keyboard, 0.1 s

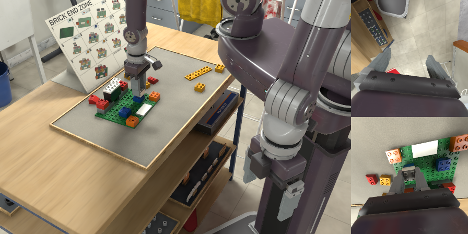R -122 770 1118, 1 100 0, -43 0 -90, 30. L 185 573 479, 0 100 0, 49 0 -87, 94. Base. Camera 832, 1 62 78, 100 -1 0

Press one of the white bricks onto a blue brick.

R> a1 f3 x9
